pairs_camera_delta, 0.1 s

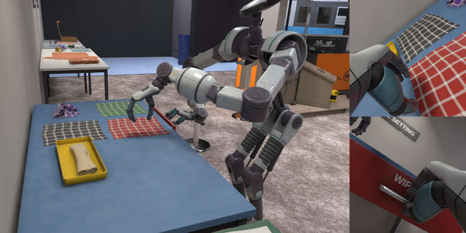R -46 44 1960, -81 58 -13, -46 -75 -47, 0, tips 21 47 152, 29 66 153, 6 67 154. L -165 3 1465, -6 95 30, 94 -5 33, 56, tips 21 -20 153, 30 -96 155, 6 -96 154. Base. Camera 1433, 4 -94 -33

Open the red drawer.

R: position x=+21 y=-3 z=+6 rotation rx=+0.0 ry=+0.0 rz=+0.1 thumb thumb_x=+3 thumb_y=+27 thumb_z=-11 index index_x=+0 index_y=-16 index_z=-7 middle middle_x=+0 middle_y=-8 middle_z=-4 | L: position x=+1 y=-1 z=+0 rotation rx=-0.1 ry=-0.1 rz=+0.2 grip=+1 thumb thumb_x=+0 thumb_y=+0 thumb_z=+0 index index_x=+0 index_y=+0 index_z=+0 middle middle_x=+0 middle_y=+1 middle_z=+0 | base forward=+0 left=+0 turn_left=+0.0
